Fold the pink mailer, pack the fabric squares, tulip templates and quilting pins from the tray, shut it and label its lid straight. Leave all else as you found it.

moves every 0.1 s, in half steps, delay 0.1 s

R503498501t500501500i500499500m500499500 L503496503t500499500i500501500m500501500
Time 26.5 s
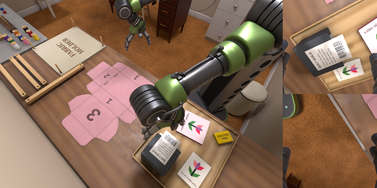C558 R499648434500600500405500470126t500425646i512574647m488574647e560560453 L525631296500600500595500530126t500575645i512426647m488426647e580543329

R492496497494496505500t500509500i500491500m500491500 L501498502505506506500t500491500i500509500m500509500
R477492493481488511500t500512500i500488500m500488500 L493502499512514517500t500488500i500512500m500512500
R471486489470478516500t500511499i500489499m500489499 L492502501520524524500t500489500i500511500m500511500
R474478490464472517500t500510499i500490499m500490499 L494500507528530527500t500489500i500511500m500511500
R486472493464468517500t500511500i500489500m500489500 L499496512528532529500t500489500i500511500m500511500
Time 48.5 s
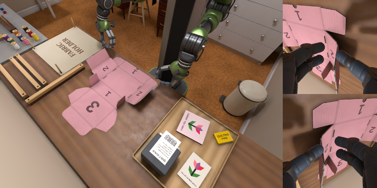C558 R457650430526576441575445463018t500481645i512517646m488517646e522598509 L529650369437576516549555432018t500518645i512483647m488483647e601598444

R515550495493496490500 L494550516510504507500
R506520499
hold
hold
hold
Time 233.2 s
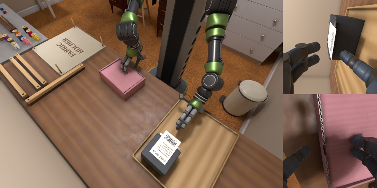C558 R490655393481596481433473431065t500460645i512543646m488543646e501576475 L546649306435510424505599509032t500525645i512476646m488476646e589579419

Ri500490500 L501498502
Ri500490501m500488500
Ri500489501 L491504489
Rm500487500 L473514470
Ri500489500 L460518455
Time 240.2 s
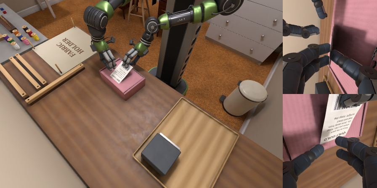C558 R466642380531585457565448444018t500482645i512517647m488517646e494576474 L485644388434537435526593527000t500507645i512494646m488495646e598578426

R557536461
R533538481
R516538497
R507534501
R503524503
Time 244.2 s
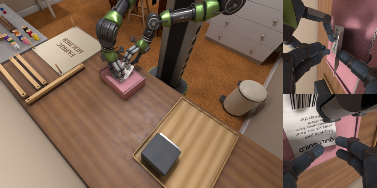C558 R475649373531584456565447445018t500482645i512517647m488517646e495574468 L487642391435540435528591530024t500521645i512479647m488479647e601578426

L534500535t500501501
L536500536t500502501
L528500527
L516500515t500501500
hold
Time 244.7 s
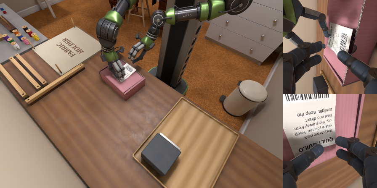C558 R475649373531584456565448445018t500481645i512517647m488517646e495574468 L494641397435540435528591530025t500521645i512479647m488479647e607577425

hold
hold
hold
Rt500478505
hold
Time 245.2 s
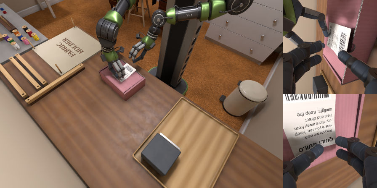C558 R475649373531584456565448445018t500481645i512517647m488517646e495574468 L494641397435540435528591530025t500522645i512479647m488479647e607577425

L497502499
Rt500478504
hold
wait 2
L500512500
L503526501
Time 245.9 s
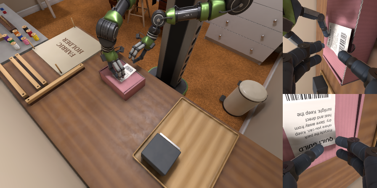C558 R475649373531584456565448445018t500481646i512517647m488517646e495574468 L494642397435540435528591530025t500522645i512479647m488479647e607577425

L500534500
L498536496
Rt500478503 L495534494
L492532493
L493524494
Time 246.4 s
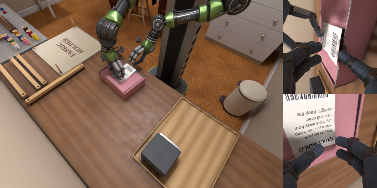C558 R475649373531584456565448445018t500481646i512517647m488517646e495574468 L494648397435540435528591530025t500522645i512479647m488479647e605578425

hold
Rt500479504
hold
hold
L494500492
L489500485
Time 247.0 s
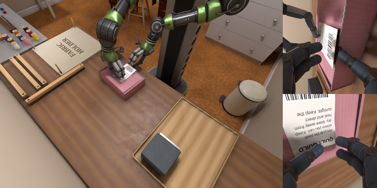C558 R475649373531584456565448445018t500481645i512517647m488517646e495574468 L493650396435540435528591530025t500522645i512479647m488479647e603578425

L485500482
L485498482
L486496484
L483494481
L479494479
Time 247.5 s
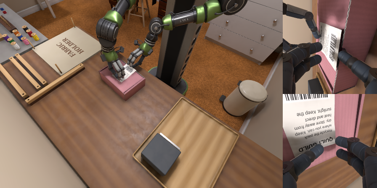C558 R475649373531584456565447445019t500481646i512517647m488517646e495574468 L491650394435541436528591530026t500523645i512479647m488479647e602578426

L479494477
L480496480t500498501
Rt500480503 Lt500497501
Lt500496500
Rt500481503 Lt500495500
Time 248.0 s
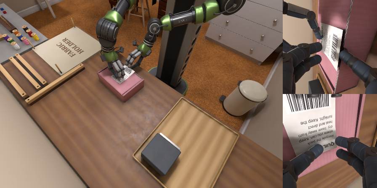C558 R475649373531584456565448445019t500480646i512517647m488517646e495574468 L489649392436542436529591530028t500524646i512479647m488479647e600578426

hold
Lt500494499
hold
Rt500482504
Lt500494498
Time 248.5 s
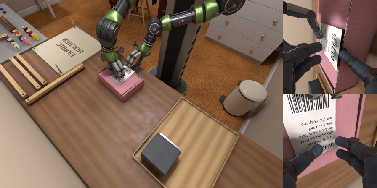C558 R475649373531584456565448445019t500480646i512517647m488517646e495574468 L489649392436542436529591530027t500523646i512479647m488479647e600578426

Rt500483504
L494494496t500493498
L497490499498498501500
L497486497
L493486494
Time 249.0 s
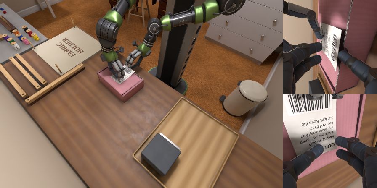C558 R474649373531584456565448445019t500481646i512517647m488517646e495574468 L489649391436541435528591530023t500520645i512479647m488479647e600578426

Rt500483504 L492492493t500502501
L488496488t500504501
L487498486t500504501
L486498484
L488498488
